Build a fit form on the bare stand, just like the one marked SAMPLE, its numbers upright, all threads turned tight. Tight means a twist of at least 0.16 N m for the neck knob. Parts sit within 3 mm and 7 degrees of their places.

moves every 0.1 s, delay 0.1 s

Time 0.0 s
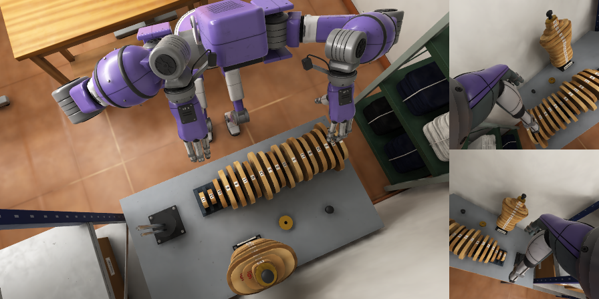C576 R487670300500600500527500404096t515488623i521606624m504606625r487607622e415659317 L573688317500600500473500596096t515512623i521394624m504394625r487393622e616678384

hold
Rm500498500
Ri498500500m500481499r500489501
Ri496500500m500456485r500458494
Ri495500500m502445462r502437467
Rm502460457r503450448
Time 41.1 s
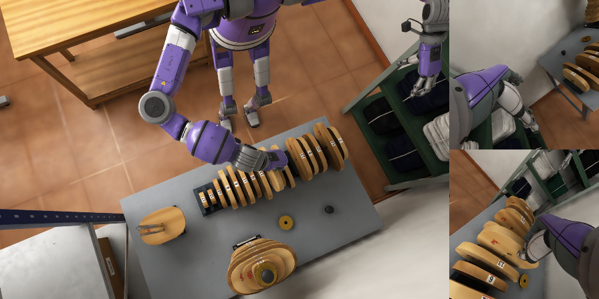C576 R546745293510597476591500541005t515533624i516560625m506544566r490542557e455690324 L654715364500600500470500596096t515512623i521394624m504394625r487393622e642661462

R497461499495489510500
R495473498493486512500
R492478497493486513500
R489482497492486513500
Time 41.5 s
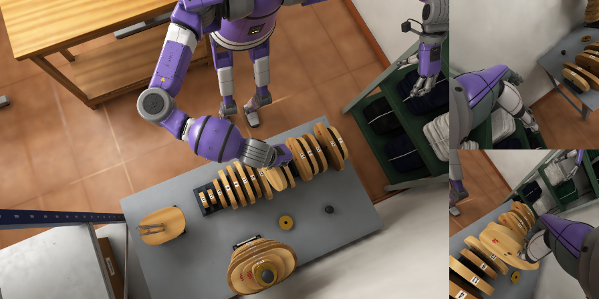C576 R544730292501595469583516554005t515533624i516560625m506544563r490543556e457681321 L655715364500600500470500596096t515512623i521394624m504394625r487393622e642661462

R488484497492486512500
R487484496491486511500
R485483495490486511500
R483484495490486510500
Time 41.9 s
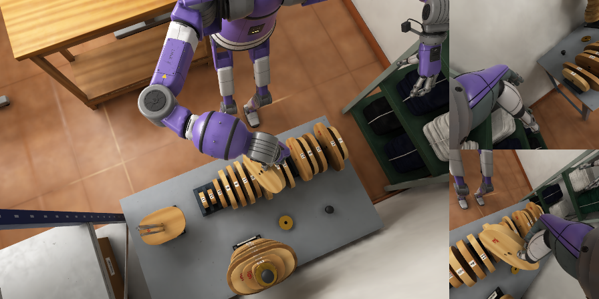C576 R538723290493590457566536565005t516533624i516560625m506544563r490543556e460674319 L654715364500600500470500596096t515512623i521394624m504394625r487393622e642661462

R482484495489487509500
R481485495489487509500
R480485495489487509500
R479485495488486508500
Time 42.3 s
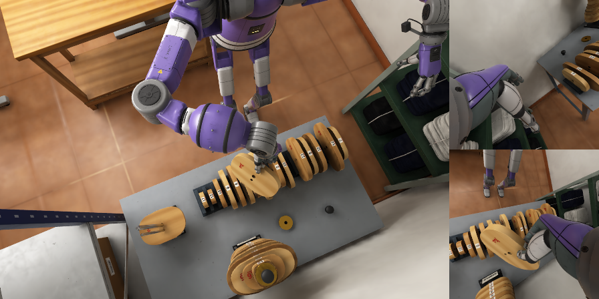C576 R530717287492581442547554569005t516533624i516560625m506544563r490543556e458669320 L654715364500600500470500596096t515512623i521394624m504394625r487393622e642661462

R478485494487486508500
R478486494487486507500
R477486493487487506500
R475485493487487506500
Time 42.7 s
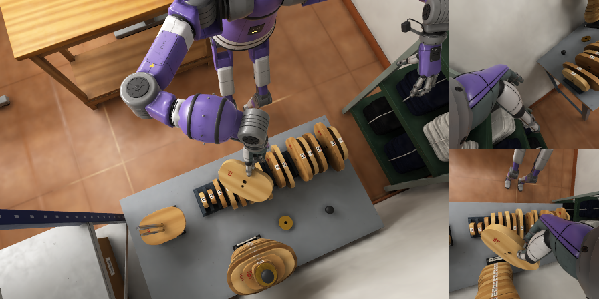C576 R522710284498568427527571565005t516532624i516560625m506544563r490543556e452665322 L654715364500600500470500596096t515512623i521394624m504394625r487393622e642661462

R475486493487487505500e474492515
R473485492486486504500
R472485491486486503500
R471484491486486503500
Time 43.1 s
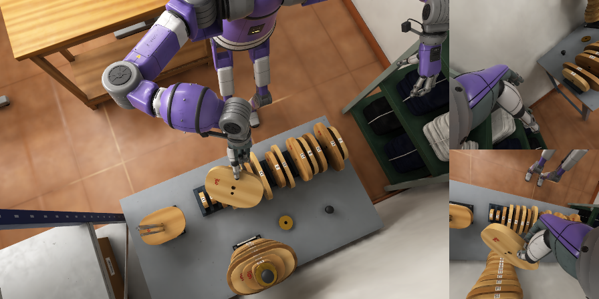C576 R511704280510553416511583554005t516532624i516560625m506544563r490543556e441663328 L654715364500600500470500596096t515512623i521394624m504394625r487393622e642661462

R469484490485486502500
R468483489485487501500
R466482488485487501500 L500500500
R463481488486486500500
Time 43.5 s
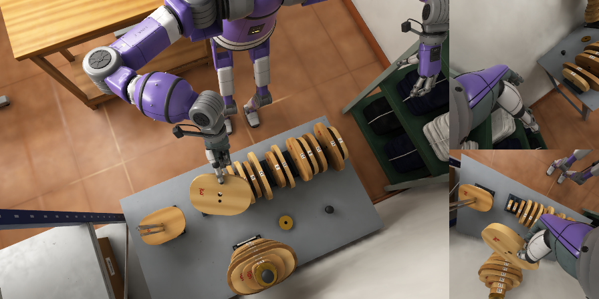C576 R499696275526535410500593536005t516532624i516560625m506544563r490543556e427664339 L654715364500600500470500596096t515512623i521394624m504394625r487393622e642661462

R460481486486486499500
R456481484486486498500
R451483481486486498500
R449486480487487498500
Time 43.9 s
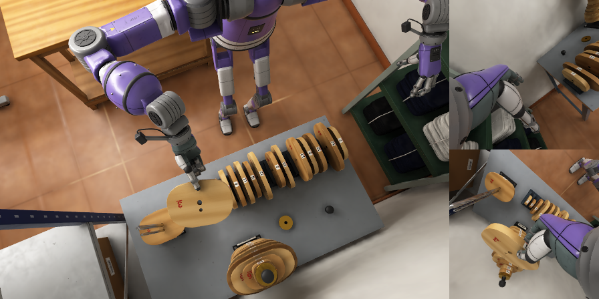C576 R483688269545517412497598517005t516532624i516560625m506544563r490543556e415667355 L654715364500600500470500596096t515512623i521394624m504394625r487393622e642661462

R447490479488489497500
R447495479489490497500t500517494m500501499
R445499478490492497500
R447504478492494498500
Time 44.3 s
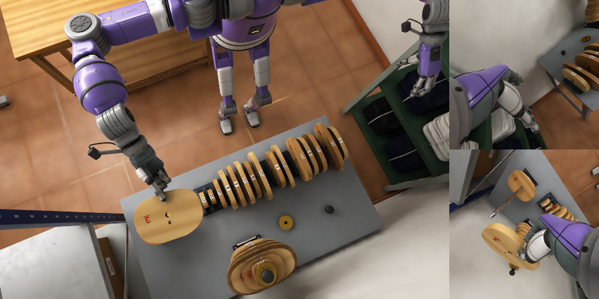C576 R462684260558501419500600502005t516532624i516560625m506545563r490543556e409668367 L654715364500600500470500596096t515512623i521394624m504394625r487393622e642661462

R450507479495496499500
R461509484497497500500
R474507489
R487504494
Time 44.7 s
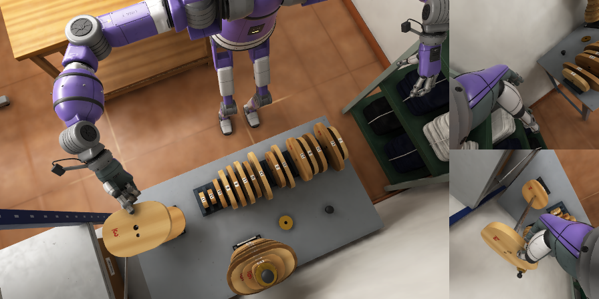C576 R443687252563495422502600496005t516532624i516560625m506545563r490543556e410669366 L654715364500600500470500596096t515512623i521394624m504394625r487393622e642661462

hold
hold
hold
R500503501499500502500
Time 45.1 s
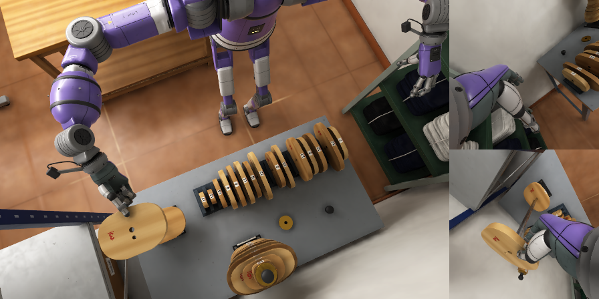C576 R441687251563495422502600495005t516532624i516560625m506545563r490543556e410669364 L654715364500600500470500596096t515512623i521394624m504394625r487393622e642661462

R500507502499499504500
R501512502499499503500
R501515501
R500517500t499517494
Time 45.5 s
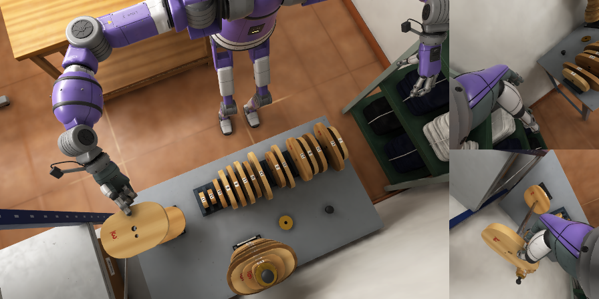C576 R441691251564497423498600494005t516532624i516560625m506545562r490543556e410669365 L654715364500600500470500596096t515512623i521394624m504394625r487393622e642661462

R499517500
R500517500
R500517500t500513496i502488496
R500514500t500504499i501496499
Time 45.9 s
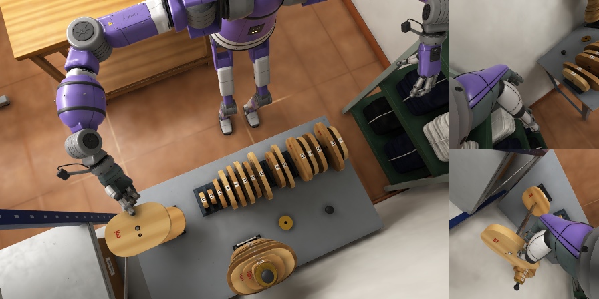C576 R441698251564497423498600494005t515533624i516560625m506545562r490543556e410670365 L654715364500600500470500596096t515512623i521394624m504394625r487393622e642661462

R500510501t500499500i500501500
R501505500t500499500i500501500
R501502500t500498500i499501500
Rt500498500i500501500
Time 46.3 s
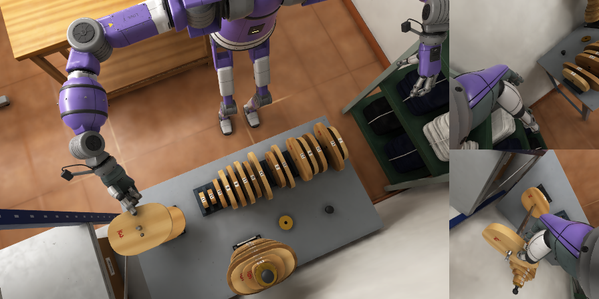C576 R441702251564497423498600494008t515531624i515563626m506545562r490543556e410670365 L654715364500600500470500596096t515512623i521394624m504394625r487393622e642661462

Rt500494500i500505500m500500502r500499501
Rt500492500i500509499r500499505
R500500500t500493500i500509499m500499507r500499505
R500508500501500500500i500507499m500500506r500499506
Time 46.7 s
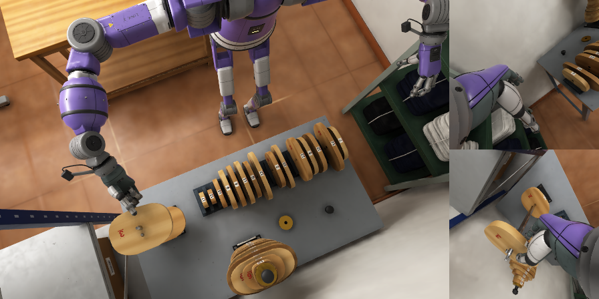C576 R441702251564497423498600494019t515524624i515571625m506545564r490542559e410670365 L654715364500600500470500596096t515512623i521394624m504394625r487393622e642661462

R500519500m500500506r500499505
R500532500503500499500m500499505r500499504
R500542500504500498500i500499500m500499504
R500550500504500499500i500497500
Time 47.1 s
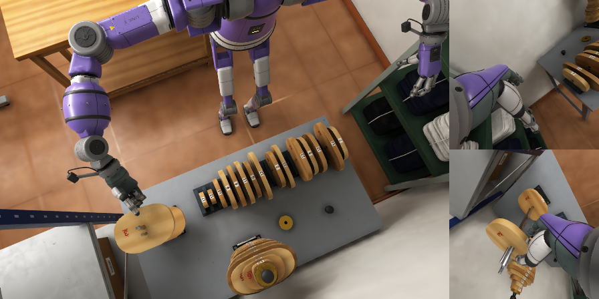C576 R441711251564498423499600497024t515522624i515577625m506544573r490540565e411671363 L654715364500600500470500596096t515512623i521394624m504394625r487393622e642661462

R500553500r500500501
R499552500i500497501
R499552501i500496501
R500553501
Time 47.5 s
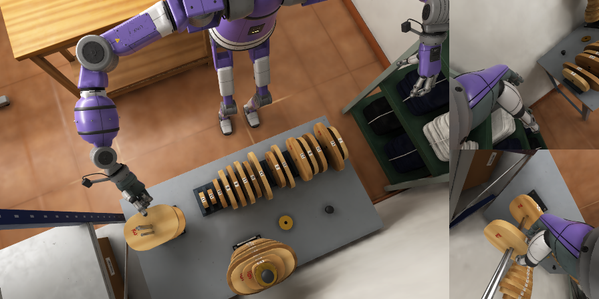C576 R441733251564500423500600499023t515522624i515575625m506544574r490540566e414676358 L654715364500600500470500596096t515512623i521394624m504394625r487393622e642661462

R500551500
R500548500e515524484
R500540500
R500527500
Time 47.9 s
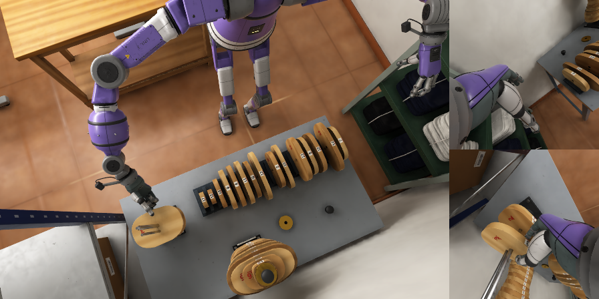C576 R441754251564500423500600499022t515522624i515573626m506544574r490540566e419685351 L654715364500600500470500596096t515512623i521394624m504394625r487393622e642661462

R500519502i500499499
R498513505
R496508508
R496506510
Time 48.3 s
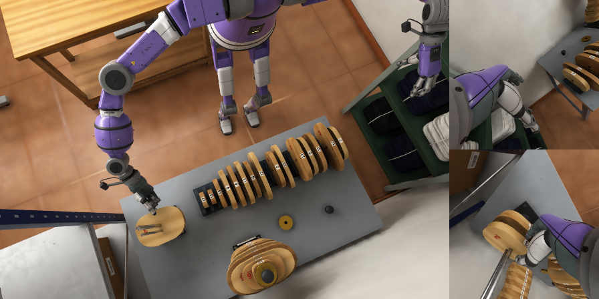C576 R441761253564500423500600499022t515522624i515573625m506544574r490540566e423691349 L654715364500600500470500596096t515512623i521394624m504394625r487393622e642661462

R496505510
R495506511
R495506511i500498500
R495503514502501499500
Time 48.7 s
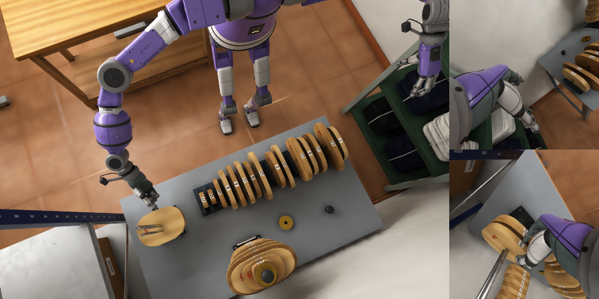C576 R438764257564500423499600500022t515522624i515573625m506544574r490540566e421692352 L654715364500600500470500596096t515512623i521394624m504394625r487393622e642661462

R495497518504503498500i500499500
R499491523508506497500t500504500i500496500
R507486525512509495500
R515484521514510494500t500504500i500496500
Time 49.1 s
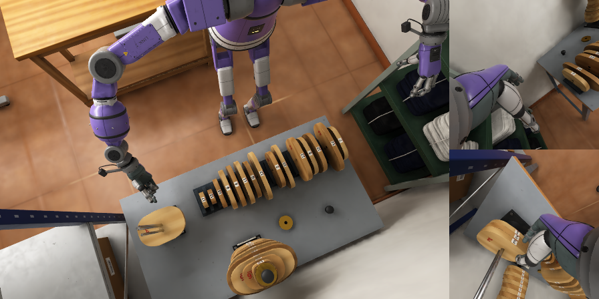C576 R437762265559504419503600508019t515523624i515570625m506544574r490540566e416687357 L654715364500600500470500596096t515512623i521394624m504394625r487393622e642661462

R521484516515510494500t500504500i500496500
R523485511514510495500t500504499i500496499r500500499
R523486509513510494500t500501500i500499500r500499500
R523487508513510494500t500503500i500497500r500500499
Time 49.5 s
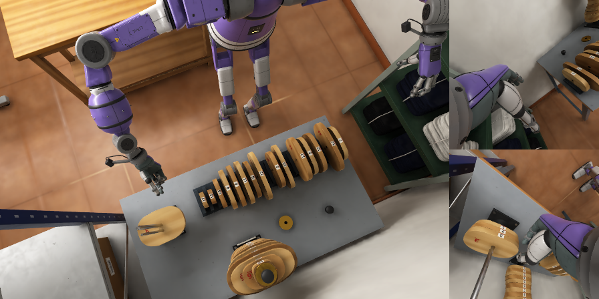C576 R445756271547517413513596526011t515528624i515565625m506544574r490540566e412676362 L654715364500600500470500596096t515512623i521394624m504394625r487393622e642661462

R523488508514511494500t500498501i500502501r500500501
R525488507515511494500t500502500i500498500r500501500
R525489506515512494500t500499500i500501500
R526489506516512494500
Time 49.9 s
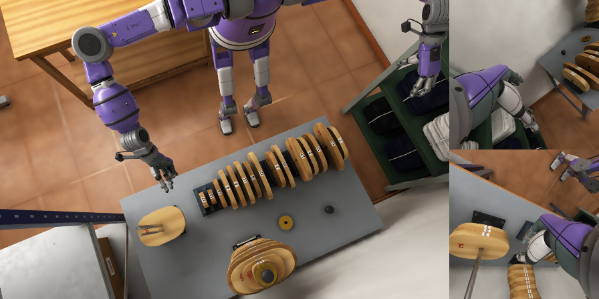C576 R455751274536531412526587541011t515529624i515565625m506544574r490540566e411674364 L654715364500600500470500596096t515512623i521394624m504394625r487393622e642661462

R526490506516512494500
R527490506516512494500
R527492504515512494500r500499500
R528493504516512494500
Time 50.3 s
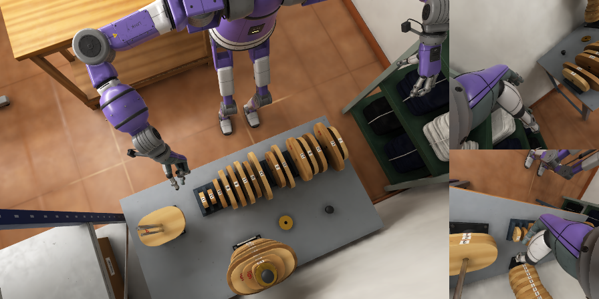C576 R465748277524548416540574554012t515528624i516566625m506544574r490541566e412674361 L654715364500600500470500596096t515512623i521394624m504394625r487393622e642661462

R528494503516512494500
R527494503515512494500
R528495502515512493500e511500481
R528496502515512493500
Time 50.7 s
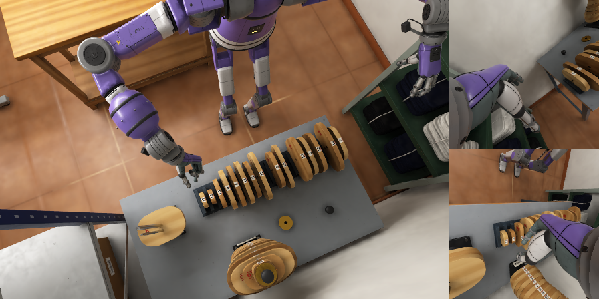C576 R476746279515564425556557560012t515528624i516566625m506544574r490540566e415675355 L654715364500600500470500596096t515512623i521394624m504394625r487393622e642661462

R527497501515511494500
R528498501516511494500
R528498500516512494500
R529499500515512494500
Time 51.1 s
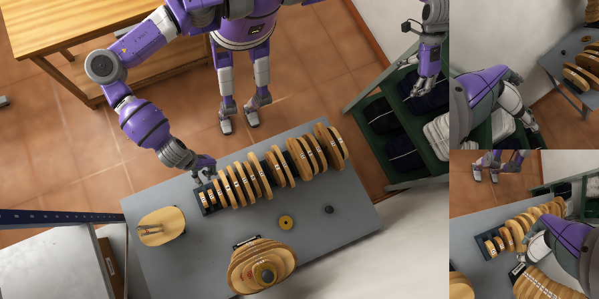C576 R488745280510579439570538561012t515528624i516566625m506544574r490540566e421676347 L654715364500600500470500596096t515512623i521394624m504394625r487393622e642661462

R530500500515512494500
R530500499515512493500
R529501499515511493500
R530503499515511494500
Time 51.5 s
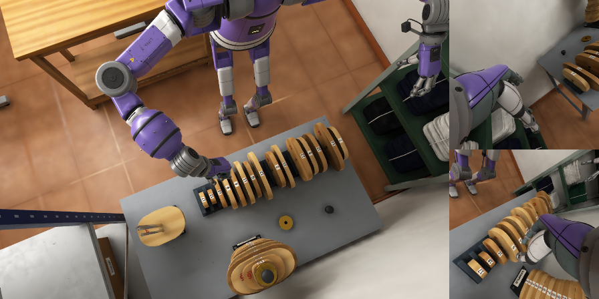C576 R500746281508590456582519554012t515528624i516566625m506544574r490540566e428678339 L654715364500600500470500596096t515512623i521394624m504394625r487393622e642661462

R530505499515511494500
R528507499513511494500
R520511498509508496500e515506489
R512513498505504498500e511505492
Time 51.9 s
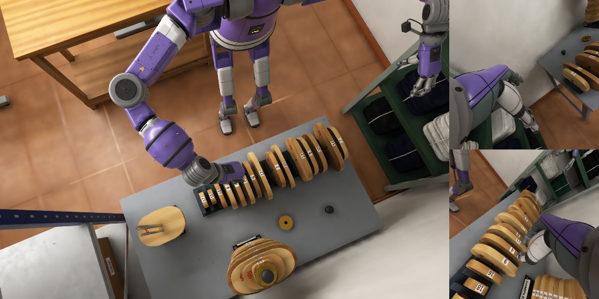C576 R512748282510596474591502542012t515528624i516566625m506544574r490540566e436681332 L655715364500600500470500596096t515512623i521394624m504394625r487393622e642661462

R505509498502501499500e506503496
R501504500
hold
hold
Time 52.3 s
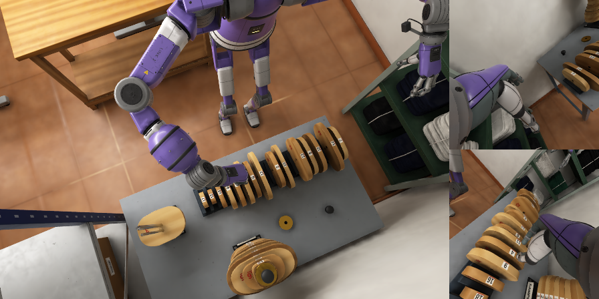C576 R514751281511597477591500541012t515528624i516566625m506544574r490540566e440683330 L654715364500600500470500596096t515512623i521394624m504394625r487393622e642661462

R500508500
R500516499
R501520498
R501519497
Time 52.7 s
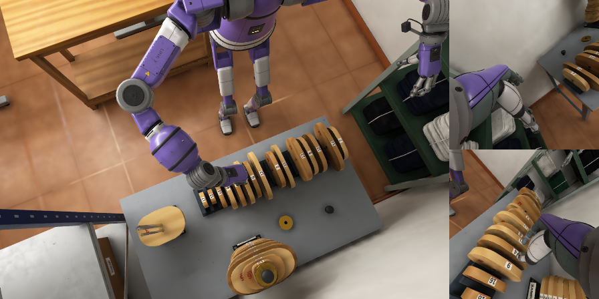C576 R514756281511597476591500541012t515528624i516566625m506544574r490540566e440684330 L654715364500600500470500596096t515512623i521394624m504394625r487393622e642661462

R501519498
R501519498t500502500i500498500
R501516497t500505500i500496500
R501514498i500496500
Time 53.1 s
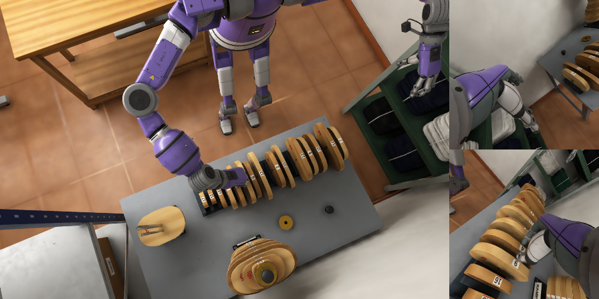C576 R514763280511597476591500541010t515529624i516565625m506544574r490540566e443688329 L654715364500600500470500596096t515512623i521394624m504394625r487393622e642661462

R500510498t500504500i500496500
R500508499t500501500i500499500
Rt501506498i501493498m500500499r500501499
Rt501512496i502487495m500500497r500500497
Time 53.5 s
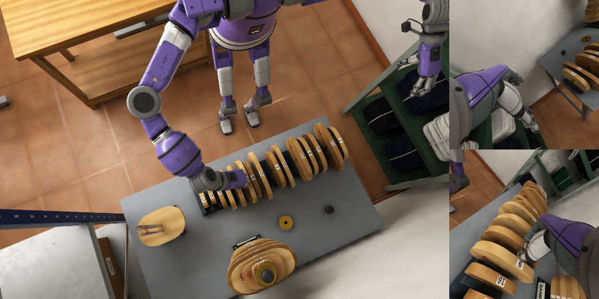C576 R514767279511597476591500541006t515532624i515562626m506544574r490540566e445691329 L654715364500600500470500596096t515512623i521394624m504394625r487393622e642661462

Rt502516494i503484494
R500499500m500500497r500500497
R500492500t501516495i502485495m500500497r500500497
R500481500m500500497
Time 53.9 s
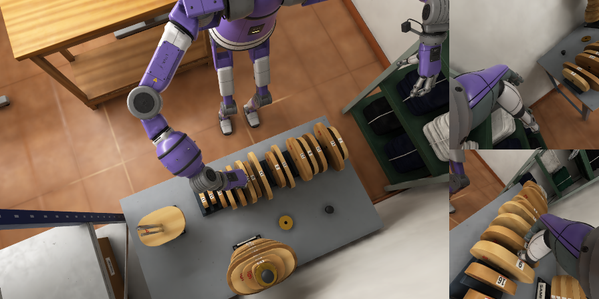C576 R514767279510597477591500541004t516533624i517561625m506544570r490540562e445691329 L654715364500600500470500596096t515512623i521394624m504394625r487393622e642661462

R500465500m500500497r500500497
R500453500
R500445500m500500497r500501497
R500446500500499501500
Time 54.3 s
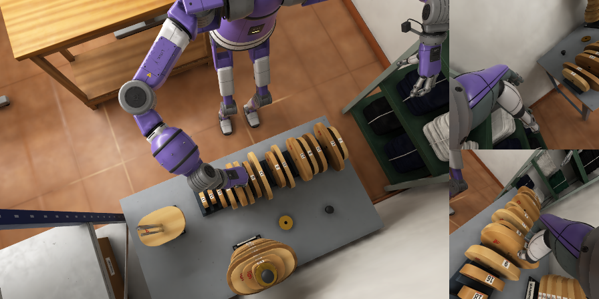C576 R514752279510597476591500541004t515533624i515561625m507544567r490540559e442685329 L654715364500600500470500596096t515512623i521394624m504394625r487393622e642661462

R501454500498495505500t502515495m500500497r500501498
R500467500496490509500
R499477500494487512500
R497482500493486512500m500501499r500502499
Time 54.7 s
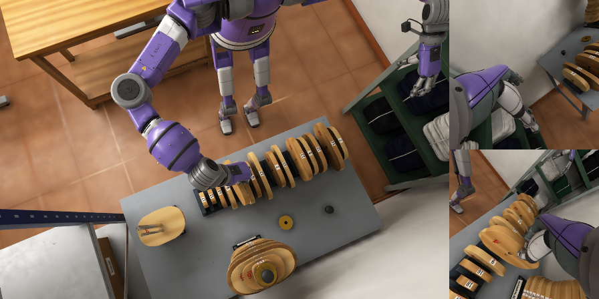C576 R514735279505596473587510549004t515533624i515561625m507544564r490541557e440676329 L654715364500600500470500596096t515512623i521394624m504394625r487393622e642661462

R496484499492486512500
R495485499492487512500e507484495
R495485499491487511500
R493484499491487511500
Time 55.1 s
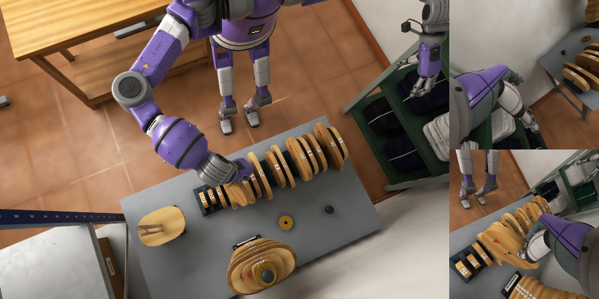C576 R512729278495592461572530562005t515533624i515561625m507545563r490543556e444670326 L654715364500600500470500596096t515512623i521394624m504394625r487393622e642661462

R492484499491487510500
R491484499490486510500
R490484499489486509500
R489484498489487508500
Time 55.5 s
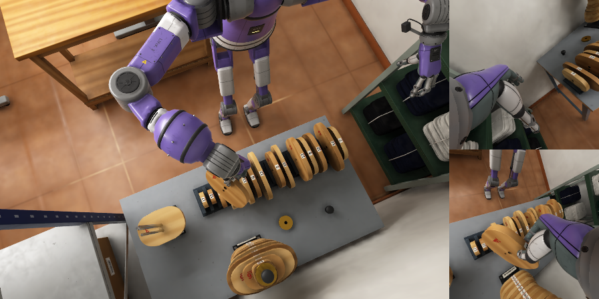C576 R508722277492585447554548569005t516533624i515561625m507545563r490543556e444665326 L654715364500600500470500596096t515512623i521394624m504394625r487393622e642661462

R488484498489487508500
R488485498488487508500
R488484498488487507500
R486484498488487506500
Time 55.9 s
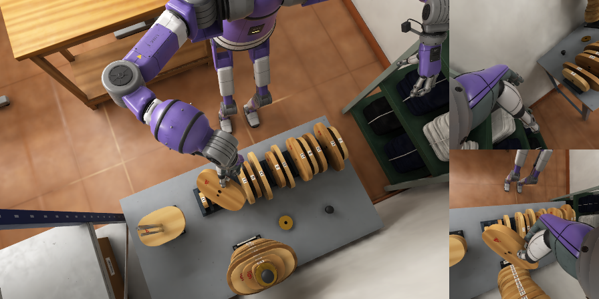C576 R503715276494574432535565568005t516533624i515561625m507545563r490543556e440662329 L654715364500600500470500596096t515512623i521394624m504394625r487393622e642661462

R485484497487486506500
R485485497487486505500
R485484496486487504500
R484483496486487504500t500515495i503484494
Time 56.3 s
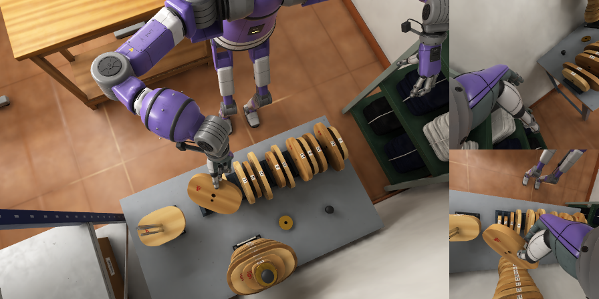C576 R498708274504560420517578560005t516533624i515561625m507545563r490543556e434661333 L654715364500600500470500596096t515512623i521394624m504394625r487393622e642661462

R482483496486487503500
R481483496486487502500
R479482495486486502500
R478481494486486501500
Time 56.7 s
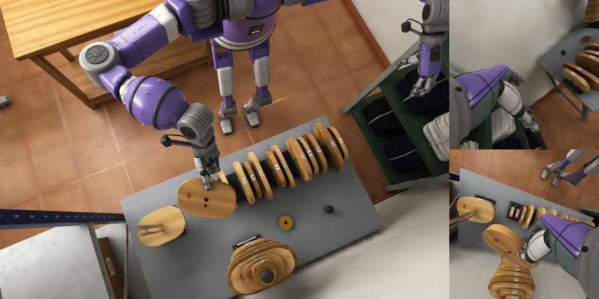C576 R491701272519543412504589545005t516533624i516561625m507545563r490543556e425662341 L654715364500600500470500596096t515512623i521394624m504394625r487393622e642661462

R477481492486487500500
R474482491486487500500
R470483490486487499500
R467483489486486498500
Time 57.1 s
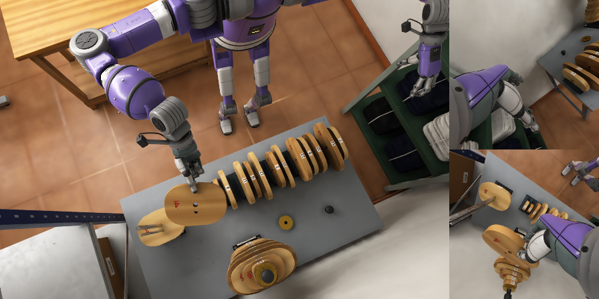C576 R482692268536526410497596527005t516533624i516561625m507545563r490543556e416665353 L654715364500600500470500596096t515512623i521394624m504394625r487393622e642661462

R461483486485486497500
R457486484486486497500
R452491481487488497500
R448495479488489497500
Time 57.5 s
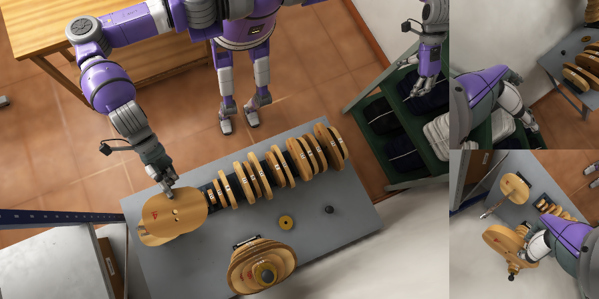C576 R466686262554507416498600507005t516533624i516561625m507545563r490543556e410668365 L654715364500600500470500596096t515512623i521394624m504394625r487393622e642661462

R448501479491492498500
R451505480494494498500
R463507484496497499500
R474507489498499500500
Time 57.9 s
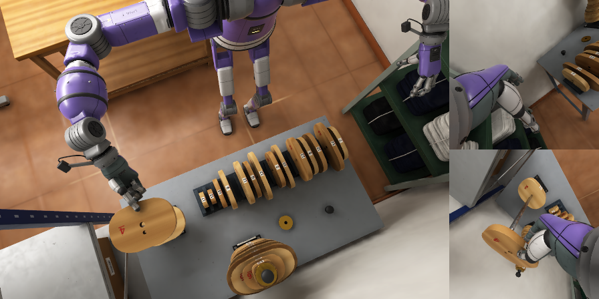C576 R446686253562496422502600496005t516533624i516561625m507545563r490543556e409669367 L654715364500600500470500596096t515512623i521394624m504394625r487393622e642661462

R487504494
hold
hold
hold
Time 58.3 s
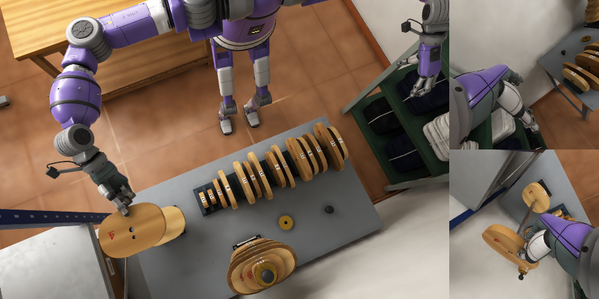C576 R441687251563495422502600496005t516533624i516561625m507545563r490543556e410669364 L654715364500600500470500596096t515512623i521394624m504394625r487393622e642661462

R501503501
R501508502500499500500
R501513502
R500515500
